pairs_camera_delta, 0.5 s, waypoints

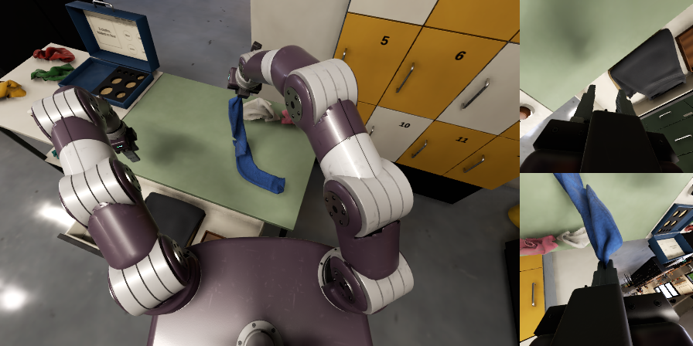R -68 -279 777, -25 -10 96, -96 -10 -26, 4. L -463 -72 859, 0 49 87, 34 82 -46, 40. Base. Head 0 60. Camera 1025, 0 -50 -87

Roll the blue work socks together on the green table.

R: position x=-27 y=-55 z=-28 rotation rx=+7.6 ry=-2.9 rz=-0.3 grip=-4 | L: position x=+0 y=+0 z=+0 | base forward=+0 left=+0 turn_left=+0.0
